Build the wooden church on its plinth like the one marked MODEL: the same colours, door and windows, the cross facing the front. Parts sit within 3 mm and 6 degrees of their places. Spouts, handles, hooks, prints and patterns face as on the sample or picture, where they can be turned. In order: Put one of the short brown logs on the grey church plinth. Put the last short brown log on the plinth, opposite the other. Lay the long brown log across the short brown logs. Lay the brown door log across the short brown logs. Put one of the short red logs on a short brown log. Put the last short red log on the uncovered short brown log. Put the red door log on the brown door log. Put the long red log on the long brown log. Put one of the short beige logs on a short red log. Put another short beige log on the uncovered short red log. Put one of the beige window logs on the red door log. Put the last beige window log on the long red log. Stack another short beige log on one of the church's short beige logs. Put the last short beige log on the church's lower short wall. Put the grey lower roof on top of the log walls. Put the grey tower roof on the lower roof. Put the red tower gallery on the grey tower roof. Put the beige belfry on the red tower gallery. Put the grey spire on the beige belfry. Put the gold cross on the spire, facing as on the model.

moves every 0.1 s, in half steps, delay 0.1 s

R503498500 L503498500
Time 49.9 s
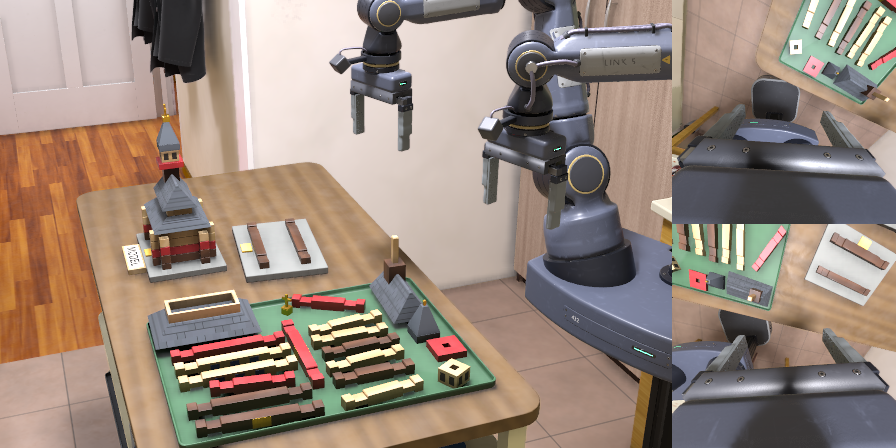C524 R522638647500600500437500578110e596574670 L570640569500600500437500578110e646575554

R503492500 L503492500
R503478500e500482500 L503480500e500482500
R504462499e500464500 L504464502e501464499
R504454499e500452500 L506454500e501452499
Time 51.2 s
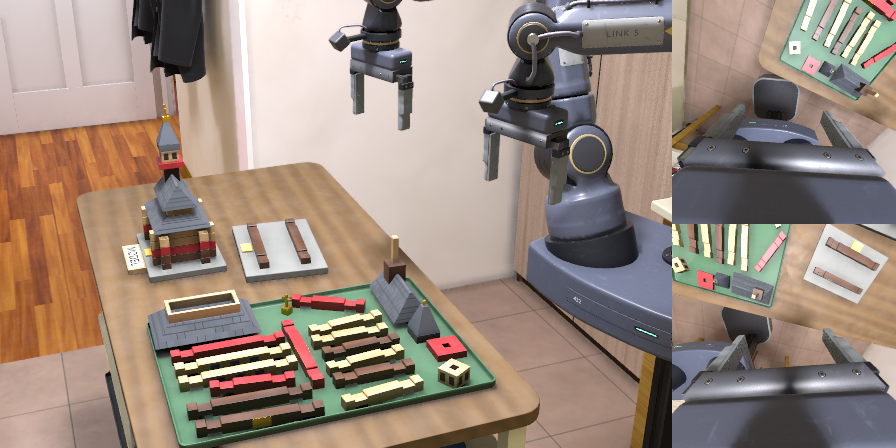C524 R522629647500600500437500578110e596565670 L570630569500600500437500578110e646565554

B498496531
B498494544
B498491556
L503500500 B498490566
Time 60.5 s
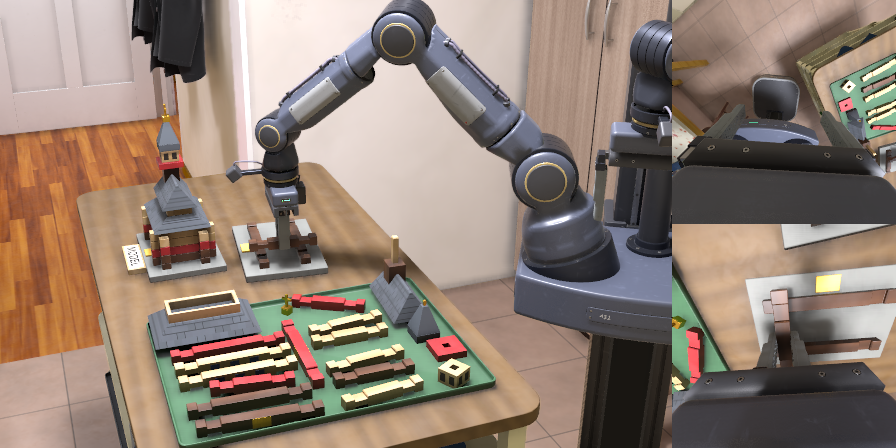C524 R475695658500600500479500598018e531586635 L606630540500600500403500525110e677565574

R503524500
R503518500
R503512500
R501506501
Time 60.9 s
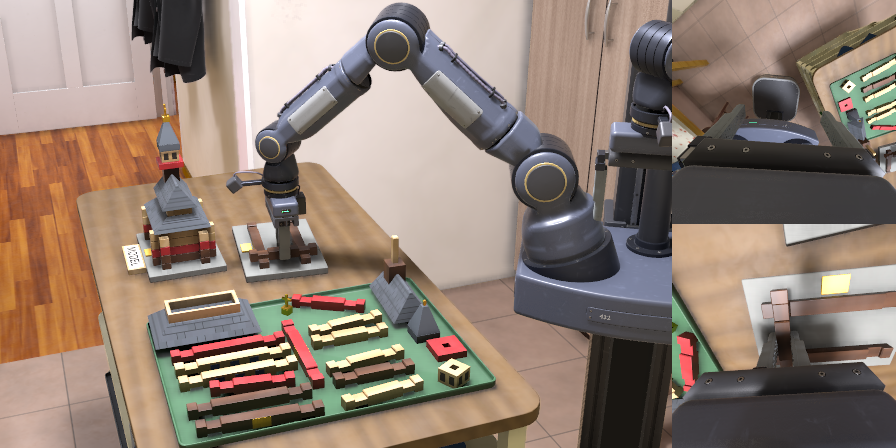C524 R475701658500600500479500598018e529589636 L606630540500600500403500525110e676565574

hold
hold
R503500500500502500510
hold
hold
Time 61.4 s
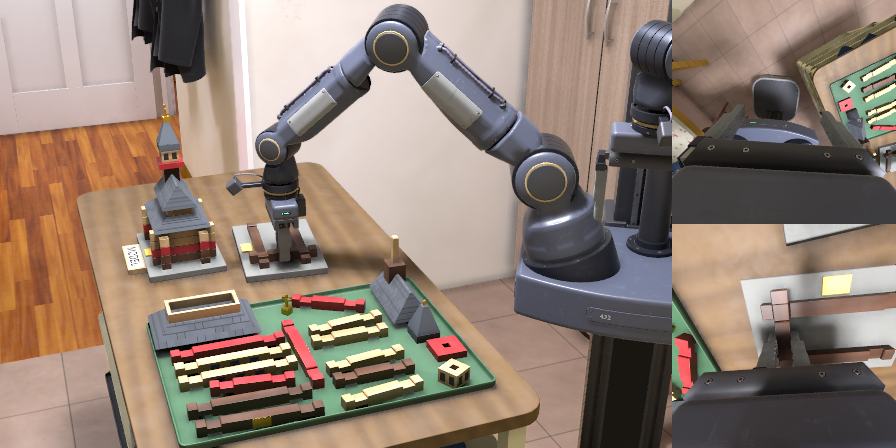C524 R475701658500600500479500598018e528589636 L606631540500600500403500525110e676565574

hold
R501498501
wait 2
R503484503
R504468499
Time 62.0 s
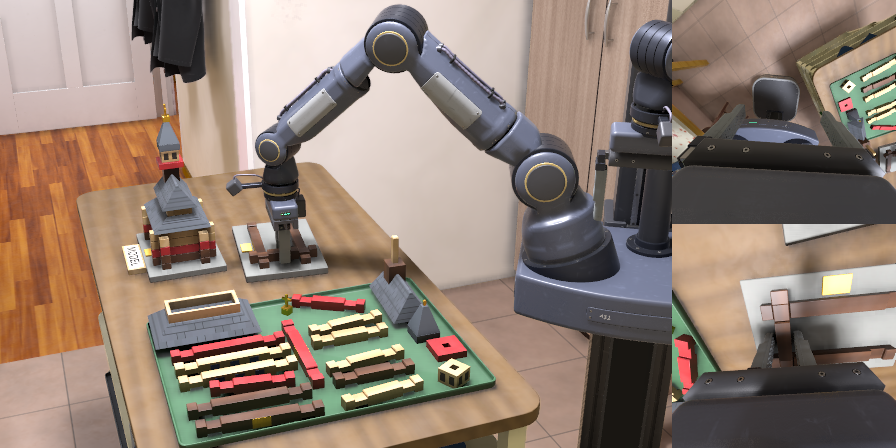C524 R475701658500600500479500598028e528589636 L606630540500600500403500525110e677565574

R509458486
R517458465500498500500
R529462437
R540470414500496500500
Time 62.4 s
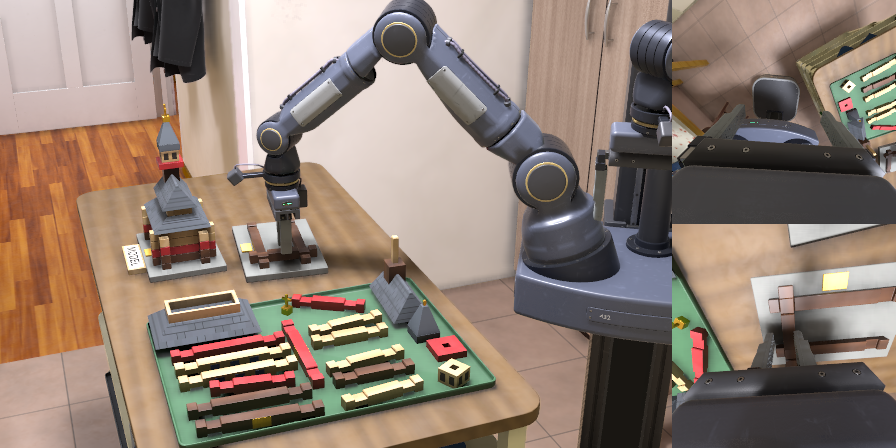C524 R477695655500600500479500598028e532584634 L606630540500600500403500525110e677565574

R545482401
R545488398500496500500
R545492398
R547494397497496500500
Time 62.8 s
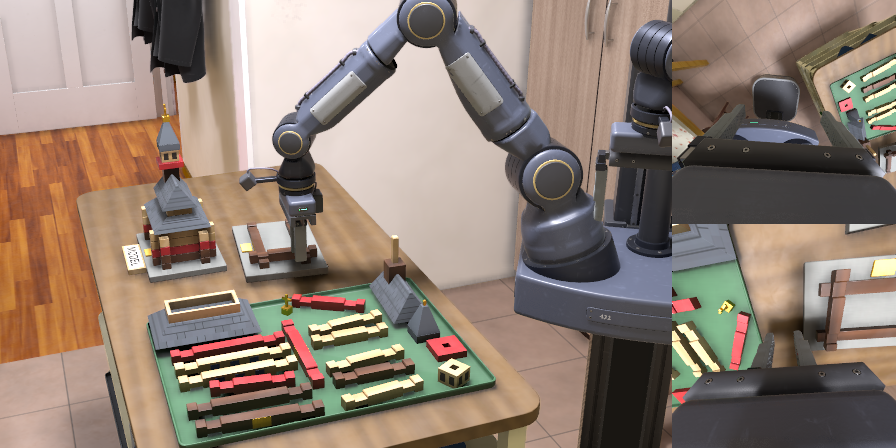C524 R486690633500600501476499597028e542576627 L606630540500600500403500525110e676565574

R547496397
R545498398500498500500
R545500396500496500500
R547502397
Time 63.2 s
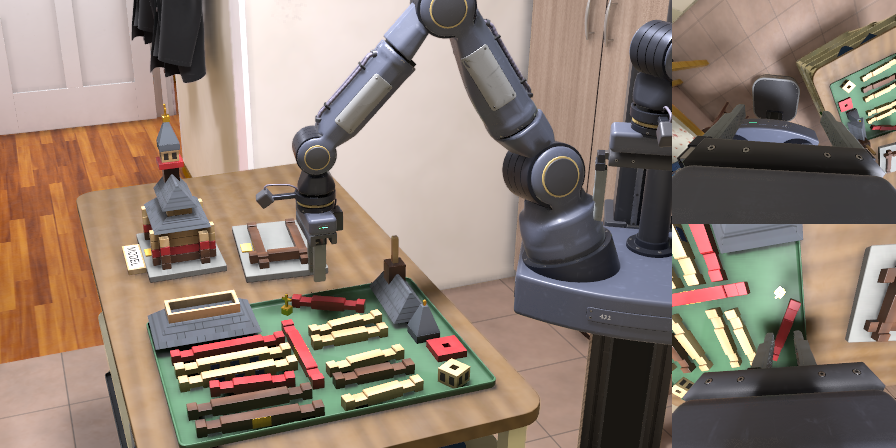C524 R495690611500600500474500597028e546573624 L606630540500600500403500525110e676565574

R546504400500498500500
R548504396500496500500
R548506396
R545506398499498499500
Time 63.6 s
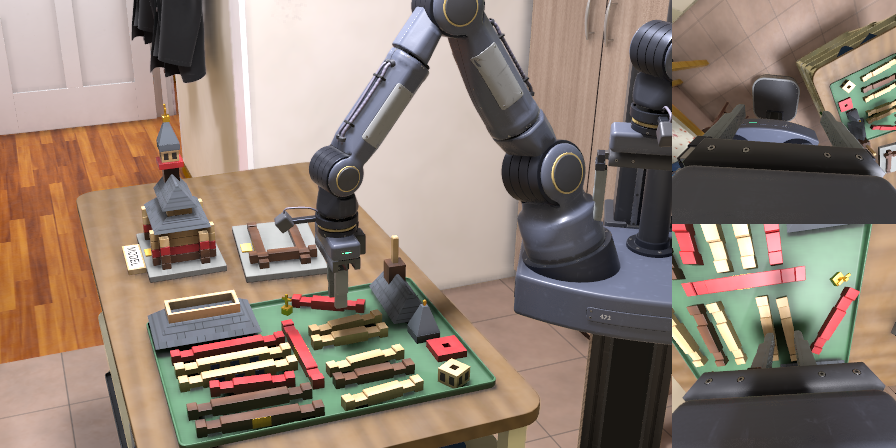C524 R504691590500600500472499596028e546573618 L606631540500600500403500525110e676565574

R545510398499496499500
R545512398
R542516412
R534518431499498501500
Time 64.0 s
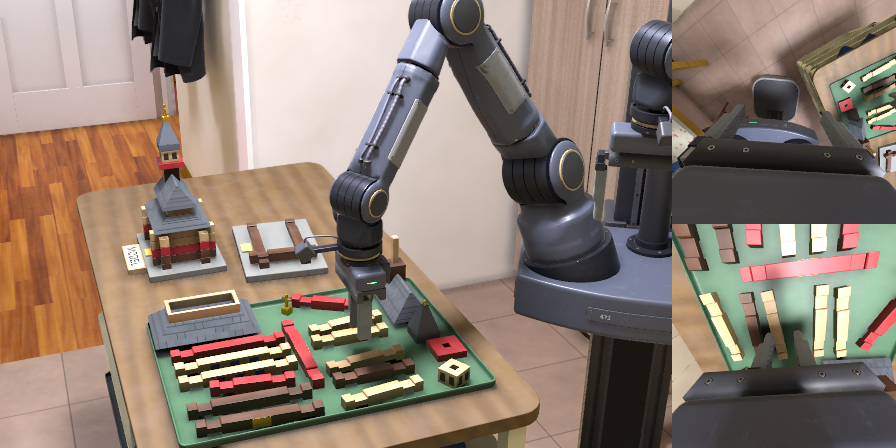C524 R512694569500600500470500595028e545576607 L606631540500600500403500525110e676565574

R520520460e487518471
R508522485
R501514499
R501504501
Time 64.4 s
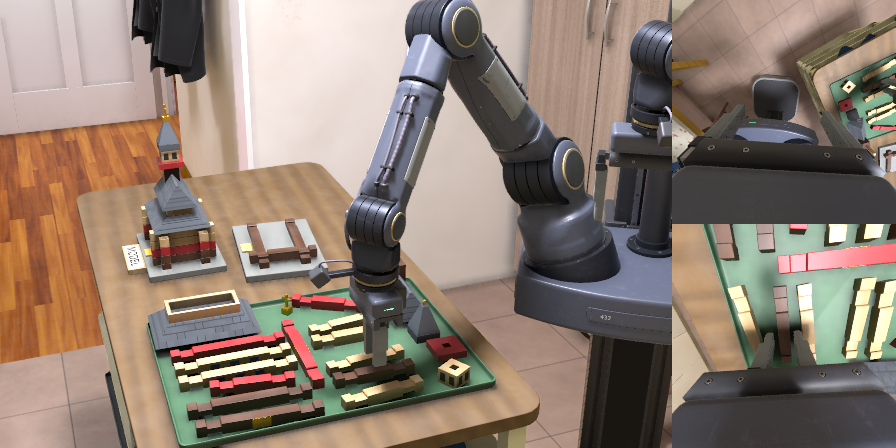C524 R516698561500600500469500595028e543579603 L606630540500600500403500525110e676565574

hold
hold
R501506501
R501516501
R500526500
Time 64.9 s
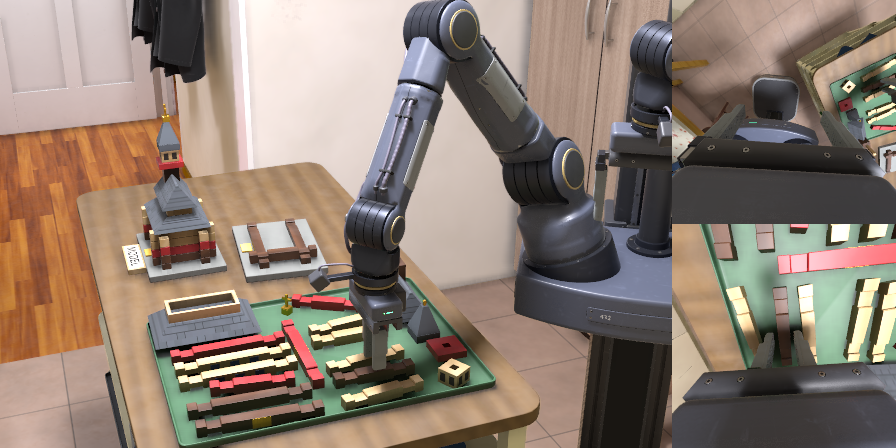C524 R516699561500600500469500595028e542580602 L606630540500600500403500525110e676565574

R501530501
R501524501500500500500
R503516503
hold
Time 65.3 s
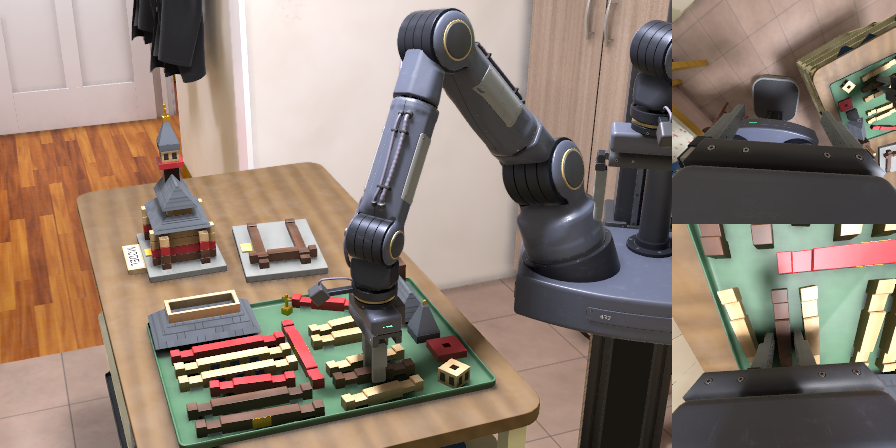C524 R515705561500600500469500595028e540582599 L606631540500600500403500525110e676565574

hold
hold
R501498501500500500480
hold
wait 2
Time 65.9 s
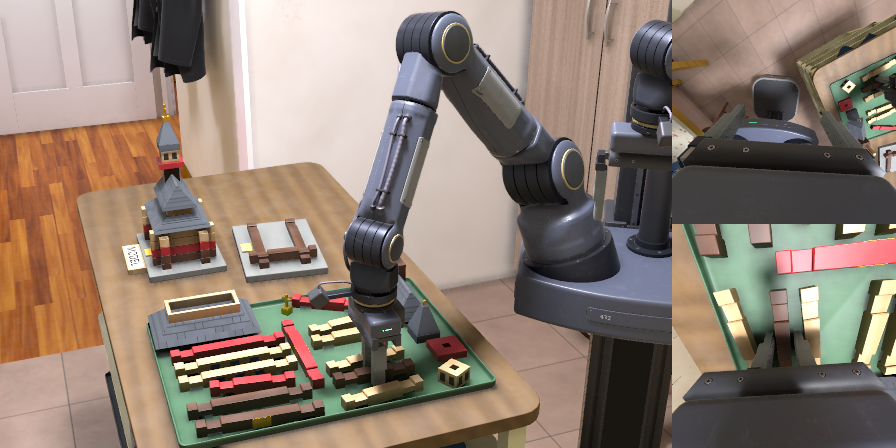C524 R515706561500600500469500595028e540583599 L606630540500600500403500525110e676565574

hold
hold
hold
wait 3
R503484500
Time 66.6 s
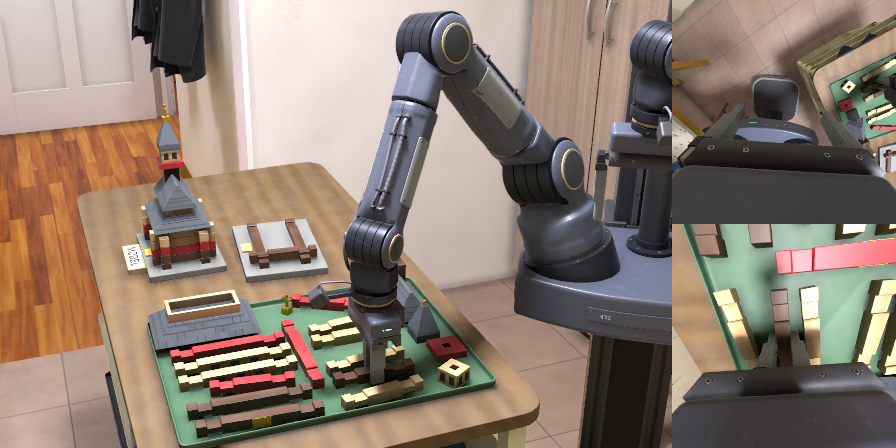C524 R515706561500600500469500595018e540583599 L606630540500600500403500525110e676565574

R501468504
R496450517
R490440534
R481444562500502500500
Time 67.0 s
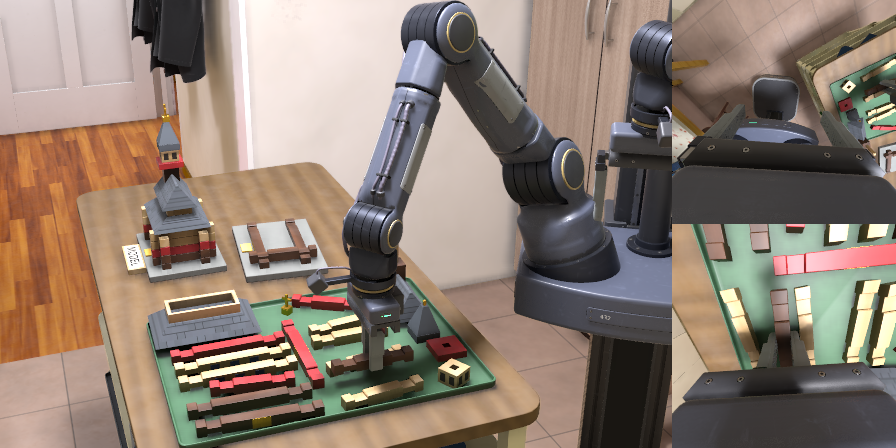C524 R514697564500600500469500595018e543578606 L606630540500600500403500525110e676565574

R471456587
R465470601500502500500
R465476606500502500500
R465482603
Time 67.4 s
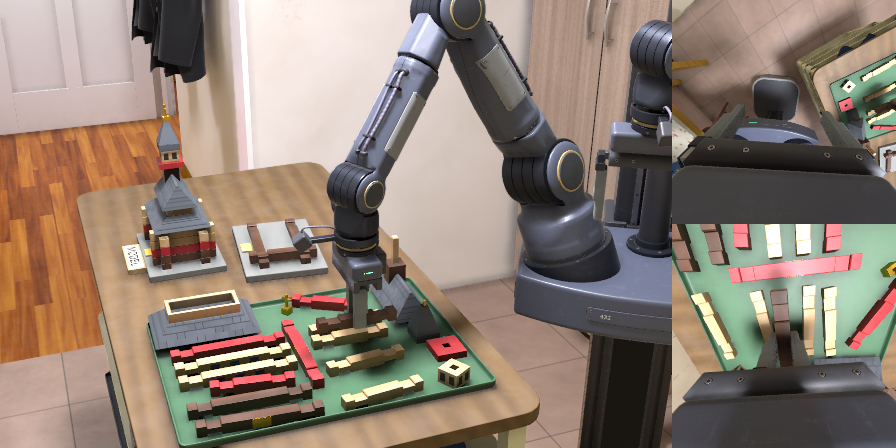C524 R507690583500600499471501596018e547573618 L606630540500600500403500525110e676565574

R463486605500502500500
R462488609503504500500
R463490608
R463492608500502500500
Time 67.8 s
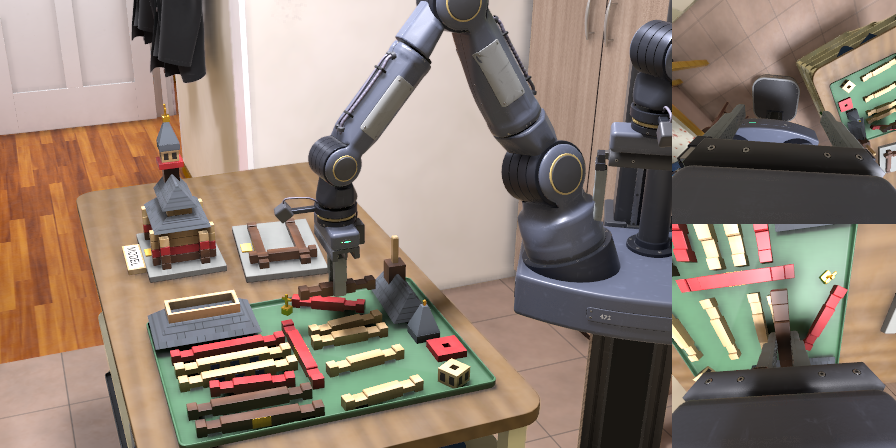C524 R499688605500600500472500596018e549571624 L606630540500600500403500525110e676565574

R462494609500502500500
R463496608500502500500
R463498605501502501500
R465498606
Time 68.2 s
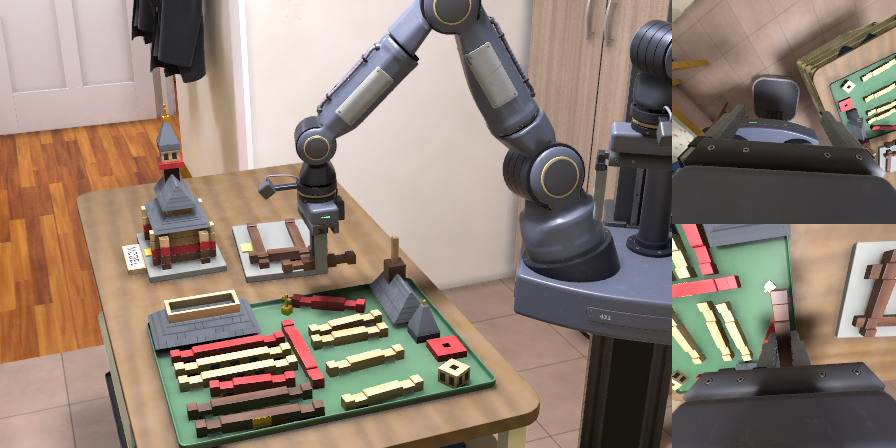C524 R491687627500600500474500597018e547573627 L606630540500600500403500525110e676565574

R463498608500502500500
R463500608500504500500
R463502605
R463502608501502501500
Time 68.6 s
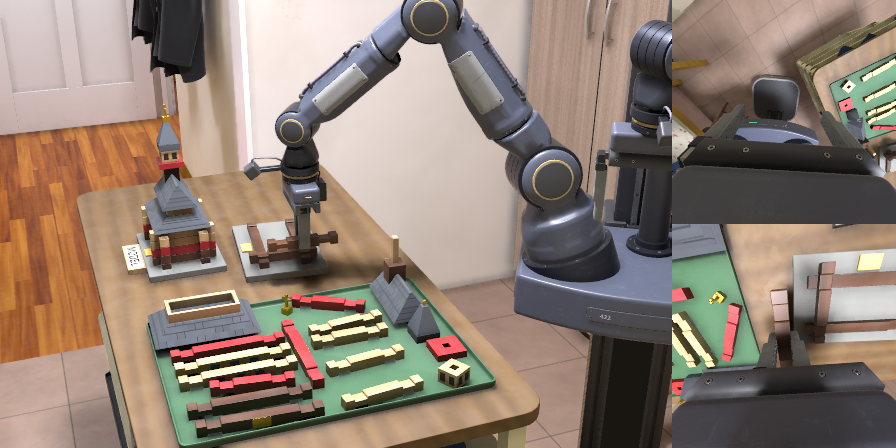C524 R484688649501600500476500597018e540578631 L606630540500600500403500525110e676565574

R463504608
R463506608500502503500
R463506605499504501500
R463508608500504500500
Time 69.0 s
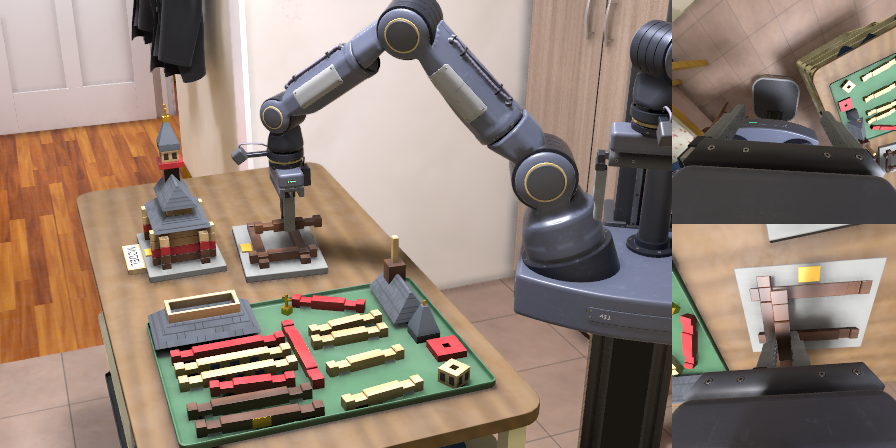C524 R476689671500600499477501597018e531586637 L606630540500600500403500525110e677565574

R463510605
R468514592501502501500
R474516578
R487520545
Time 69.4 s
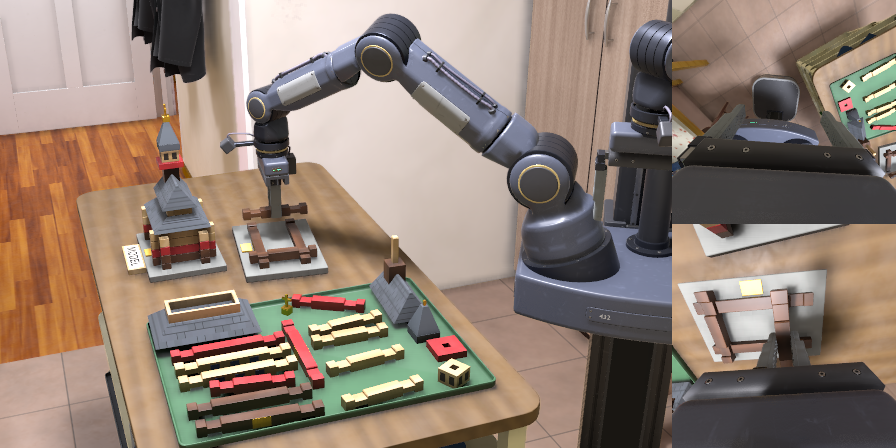C524 R469692690500600500479501598018e524598647 L606630540500600500403500525110e677565574

R495520518
R500514500
R501504499
hold
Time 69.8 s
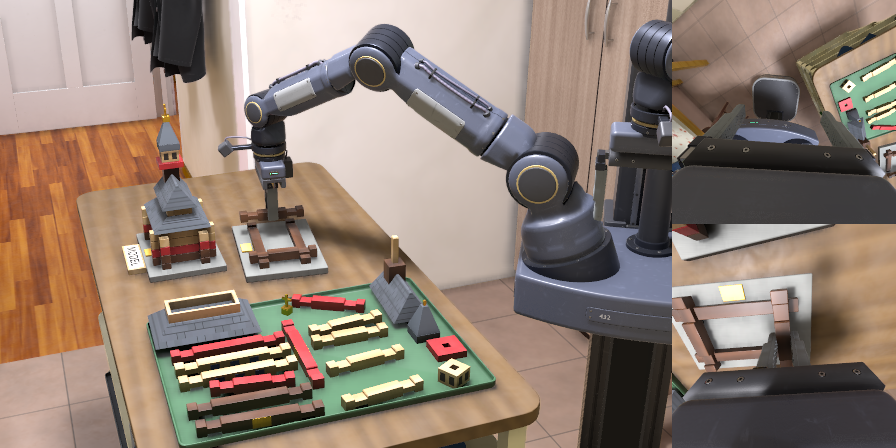C524 R468695692500600500479500598018e523600648 L606630540500600500403500525110e677565574

hold
R503508500
R503516497
R503524497
R501524499
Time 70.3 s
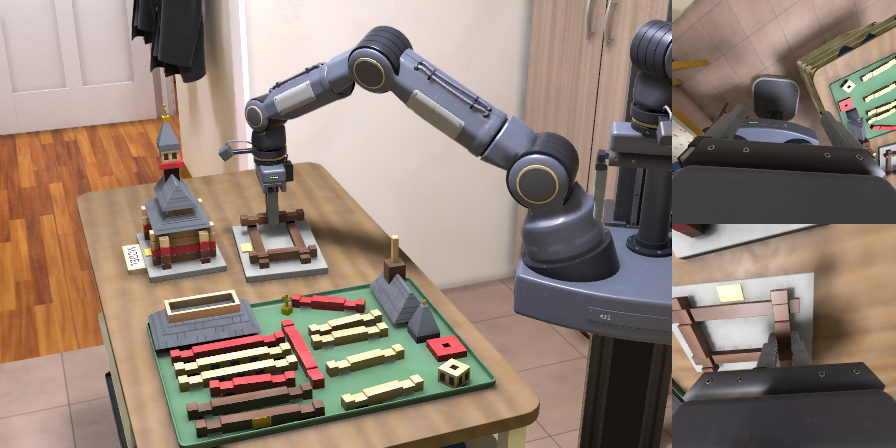C524 R468698692500600500479500598018e522602649 L606630540500600500403500525110e677565574

R501518501
R503512500
hold
hold
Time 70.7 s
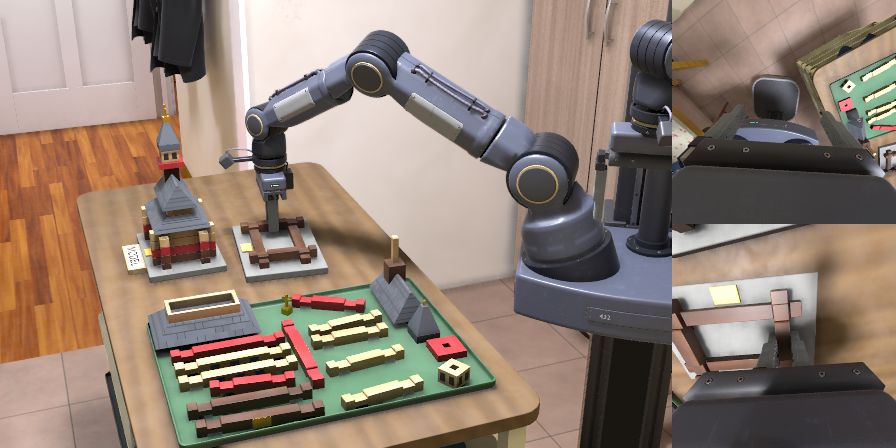C524 R468701692500600500479500598018e521603649 L606630540500600500403500525110e677565574

hold
R501500501500500500510
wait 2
R503500500
hold
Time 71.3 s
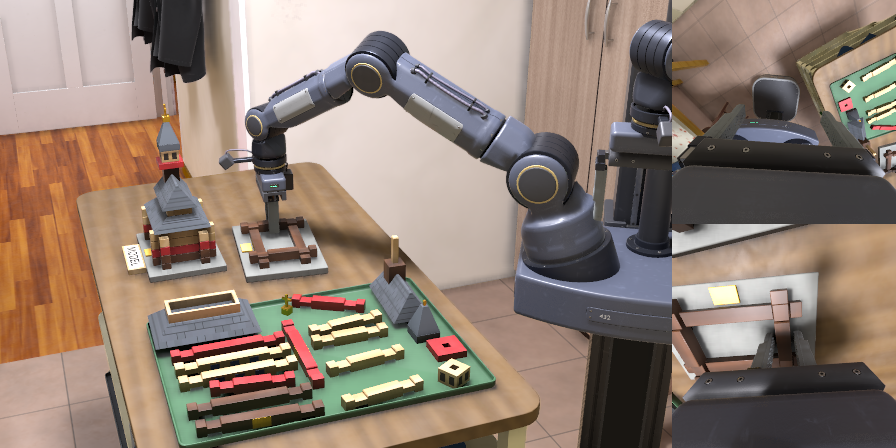C524 R468702692500600500479500598028e521604649 L606630540500600500403500525110e677565574

hold
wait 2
R500484500
R502466496
R502450479
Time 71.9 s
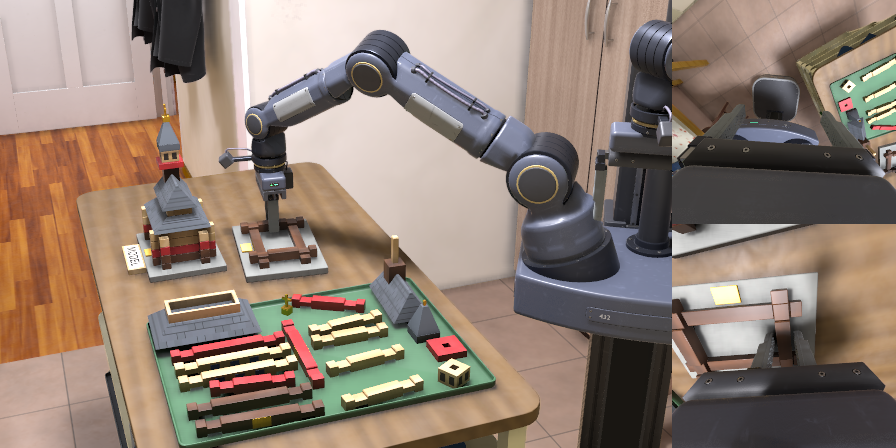C524 R468700692500600500479500598028e521603649 L606630540500600500403500525110e677565574

R505444455
R502450422
R503464400500498500500
R503476385
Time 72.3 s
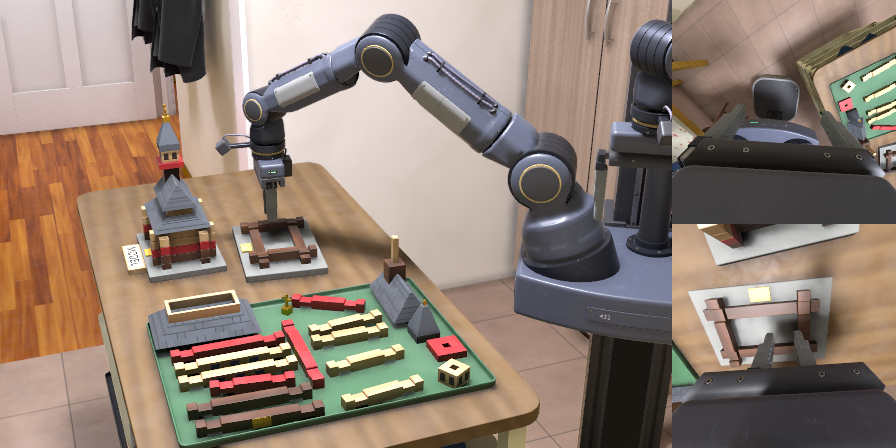C524 R468690680500600500479500598028e525595643 L606630540500600500403500525110e677565574

R505484384
R503490385500498500500
R505492384
R503494385
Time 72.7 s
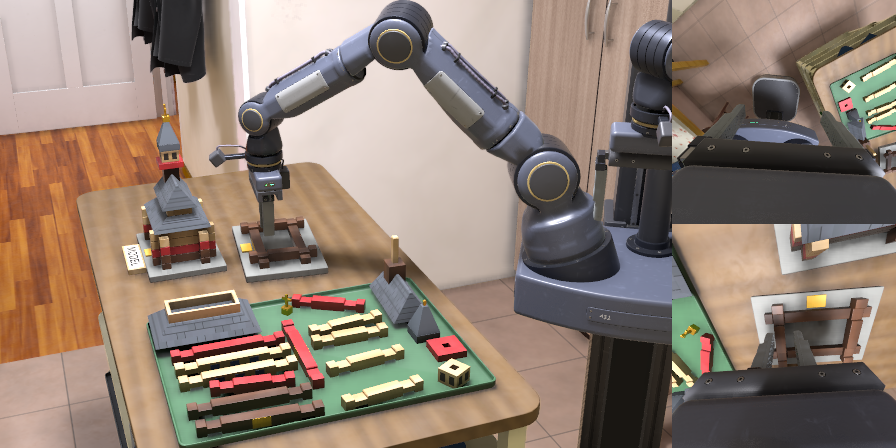C524 R468687653500600501477499597028e531586631 L606630540500600500403500525110e676565574

R503496380499498499500
R503498383e508492471
R503500385500498500500
R504502387
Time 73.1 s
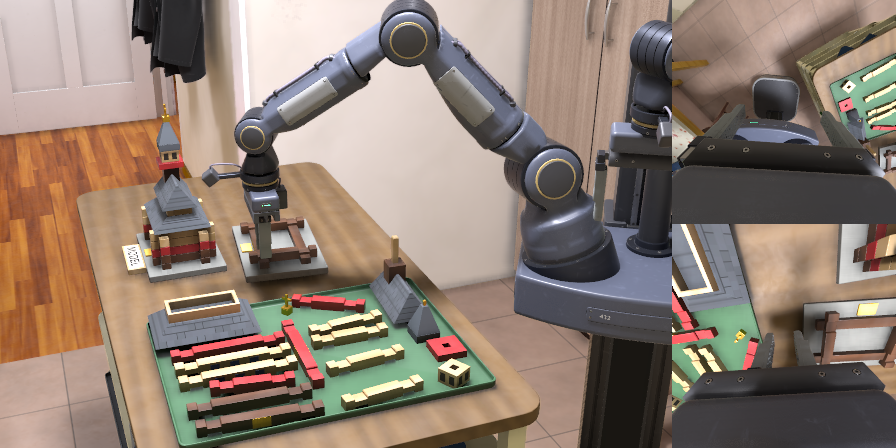C524 R468687632500600500476500597028e532584625 L606631540500600500403500525110e676565574

R505502381499498501500
R503504383
R502504387500498500500
R503506385
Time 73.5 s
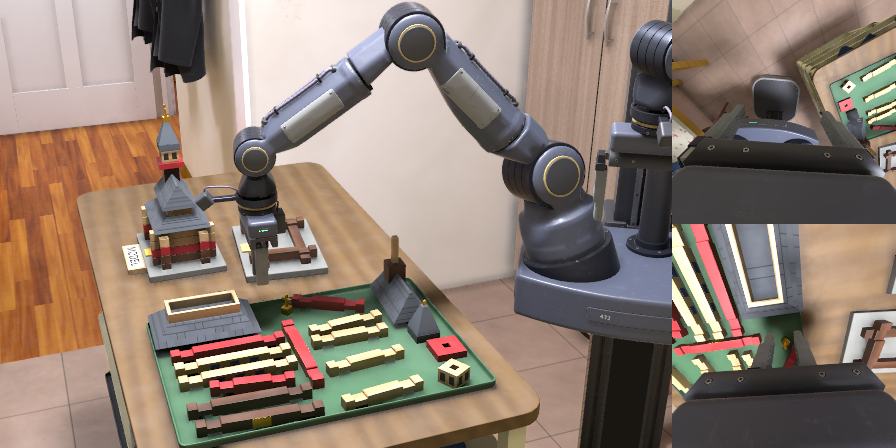C524 R468688604500600501475499597028e532585615 L606630540500600500403500525110e677565574

R503506383499498499500
R503508385497498500500
R503508385499498501500
R503508385
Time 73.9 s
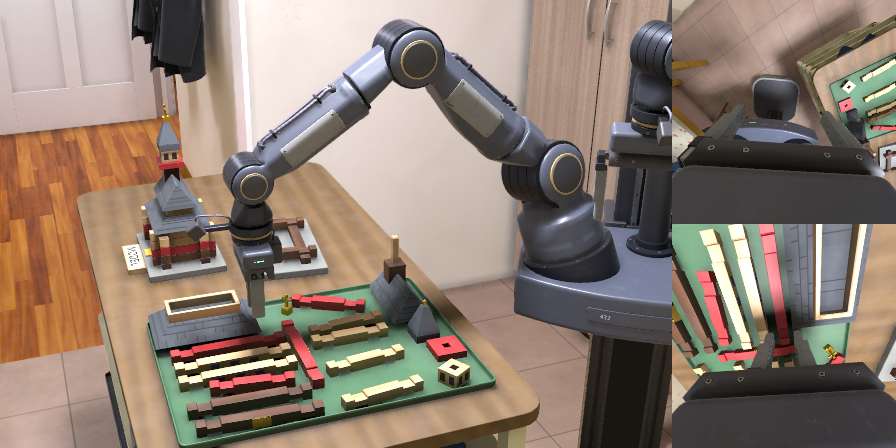C524 R468690580500600500474500597028e530589605 L606630540500600500403500525110e677565574

R503510383500498500500
R503512385
R504514387499498501500
R504516401499498501500
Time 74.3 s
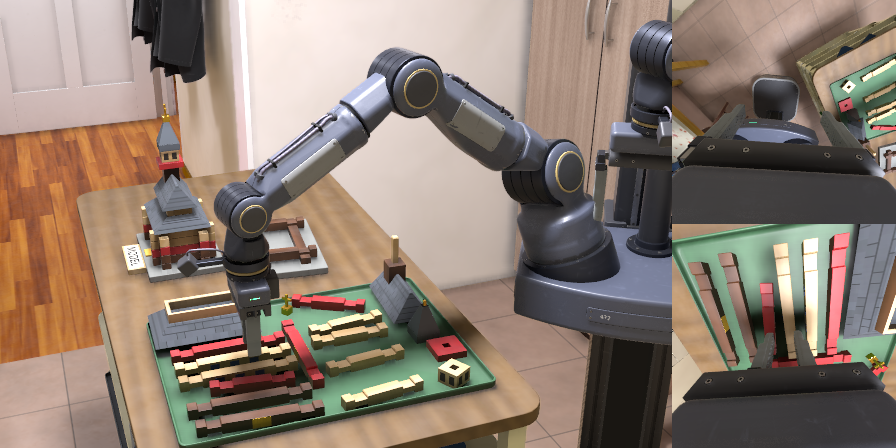C524 R468693556500600500473500596028e528598592 L606631540500600500403500525110e677565574

R503520415
R503522451
R502524479
R500514500
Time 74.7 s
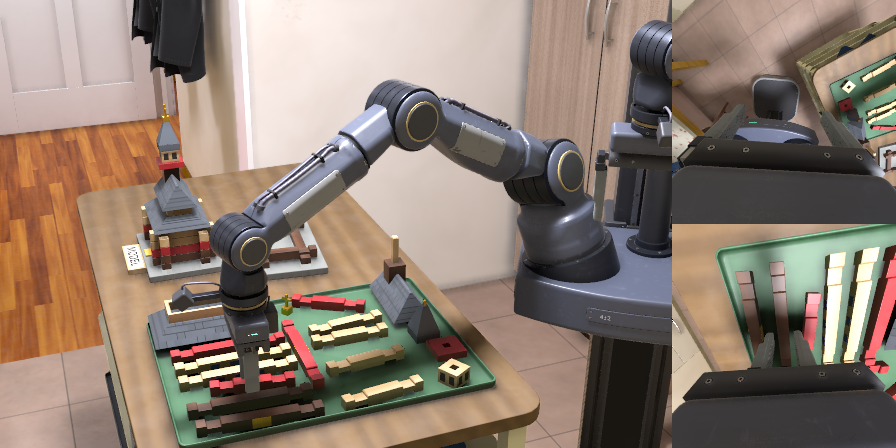C524 R468698544500600500472500596028e527606585 L606631540500600500403500525110e677565574

hold
hold
hold
R503506500
R501516501
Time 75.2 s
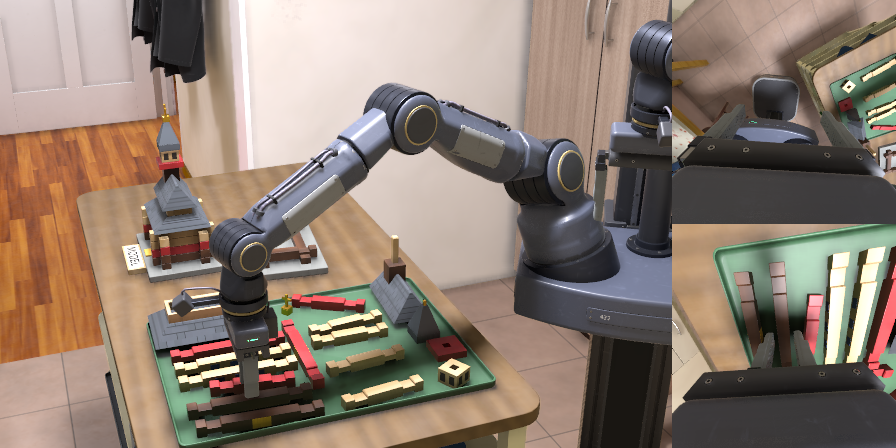C524 R468699544500600500472500596028e527607584 L606630540500600500403500525110e677565574

R503528503
R503532503
R504526502
R501514501
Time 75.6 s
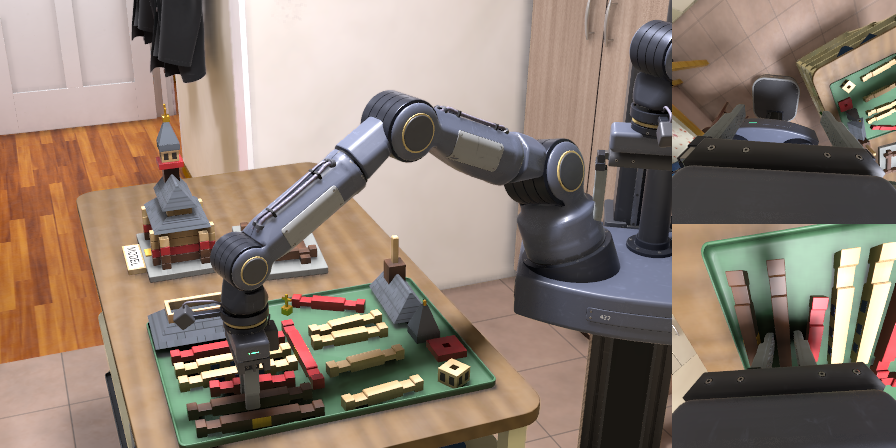C524 R468705544500600500472500596028e526610584 L606631540500600500403500525110e677565574

R501506501
hold
hold
R504496502500500500480
hold
